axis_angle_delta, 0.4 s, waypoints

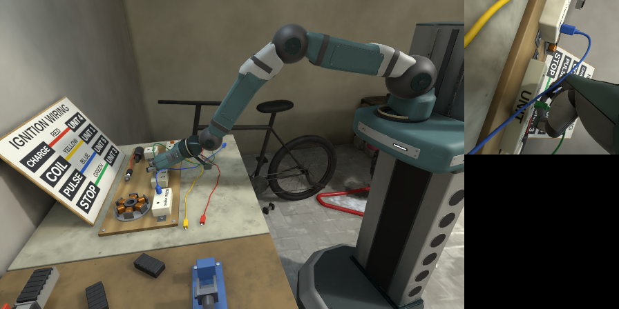R 774 -286 873, 44 -76 -48, 87 48 3, 4, tips 15 33 106, 18 60 109, 7 45 63. Base. Camera 727 556 1327, -24 -85 -47, -96 29 -5

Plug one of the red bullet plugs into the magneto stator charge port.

position: -1.0 1.9 2.5; rotation: 0.96 -0.09 0.27 1.7; gripper: 1.1; thumb: 0.1 -0.5 0.1; index: -0.1 0.7 0.0; middle: 0.0 -0.2 0.8
base: 0.0 0.0 0.0
